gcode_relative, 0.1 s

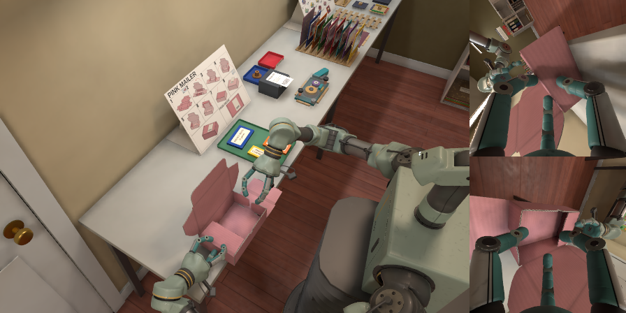R 472 -86 128, 11 66 -75, 43 65 63, 53, tips 0 -44 147, 26 15 147, -26 15 147. L 533 110 67, -16 -92 -36, 7 35 -93, 36, tips 0 25 146, 23 -13 147, -23 -13 147. Base. Camera 270 568 1105, 26 -61 -75, -92 -39 0

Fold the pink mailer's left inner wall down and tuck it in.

T1 G91 G1 X5.2 Y11.9 Z-0.5 A-1.3 B-1.6 C2.5 S31.0
T1 M100 (thumb) 0.0 4.4 0.0
T1 M100 (index) -3.1 -1.8 0.1
T1 M100 (middle) 3.1 -1.7 0.1
T2 G91 G1 X0.0 Y0.0 Z0.0 A0.0 B0.0 C0.0 S21.5
